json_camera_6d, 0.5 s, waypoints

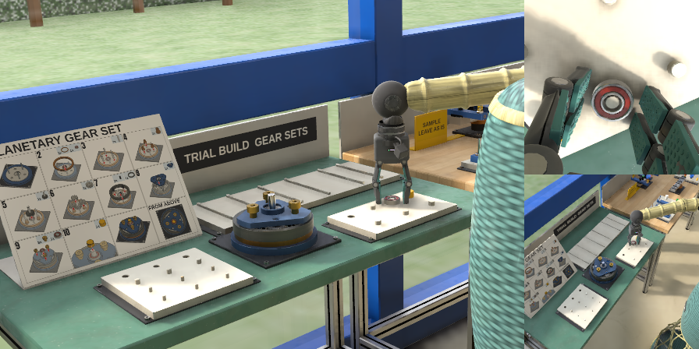R 312 47 1827, 6 96 28, -99 2 15, 51. Camera 615, -6 -96 -28
{"arm": {"position": [0.312, 0.047, 1.827], "rotation": [-0.135, 0.287, -0.949, -0.989, 0.019, 0.146], "gripper": 0.051}}

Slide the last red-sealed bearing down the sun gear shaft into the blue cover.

{"arm": {"position": [0.311, 0.041, 1.825], "rotation": [-0.134, 0.287, -0.948, -0.989, 0.018, 0.146], "gripper": 0.027}}
